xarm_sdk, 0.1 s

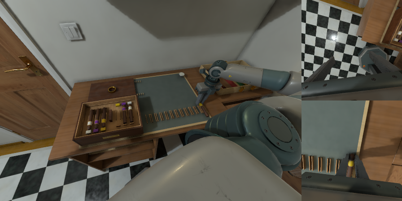R 282 -582 858, 0 0 -100, -42 -91 0, 22. L 483 374 1103, 0 0 -100, 0 -100 0, 128. Base. Head -37 50. Camera 114 -47 1430, 51 -38 -77, -60 -80 0
right.set_servo_cartesian([282.1, -582.3, 857.5, 179.9, 0.0, -24.8])
right.set_gripper_position(147)
left.set_servo_cartesian([482.8, 374.4, 1102.5, -180.0, 0.1, 0.1])
left.set_gripper_position(850)
base.move(0.0, 0.0, 0.0)
head.move(-36.7, 50.4)

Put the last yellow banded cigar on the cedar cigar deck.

right.set_servo_cartesian([282.2, -582.5, 857.6, 179.9, 0.1, -24.8])
right.set_gripper_position(108)
left.set_servo_cartesian([483.1, 374.3, 1102.5, -180.0, 0.0, 0.1])
head.move(-36.6, 50.4)
